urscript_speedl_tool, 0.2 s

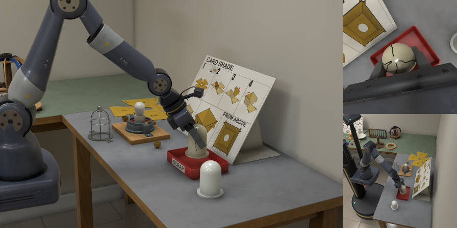R 87 542 1439, 55 83 7, 13 0 -99, 57. Camera 632, 0 30 95, 100 0 0

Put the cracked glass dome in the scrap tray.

speedl(in_tool([-0.014, -0.001, 0.017, 0.00, 0.00, 0.00]), a=5)
rq_move(134)
